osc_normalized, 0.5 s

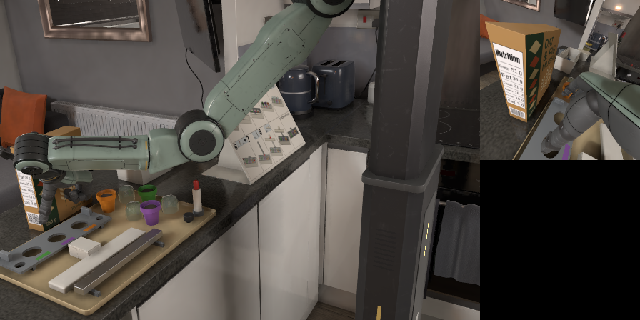R 636 315 87, 37 -3 -93, 8 -100 6, 78, tips 20 -10 148, 19 122 149, 8 52 89, -14 48 80. Base. Camera -299 975 603, 49 -79 -37, -86 -51 -4

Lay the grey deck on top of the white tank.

[-0.086, 0.262, -0.113, 0.071, 0.032, -0.099, -0.37, 0.000, 0.000, 0.000, 0.000, 0.000, 0.000, 0.000, 0.000, 0.000, 0.000, 0.000, 0.000, 0.000, 0.000, 0.000]
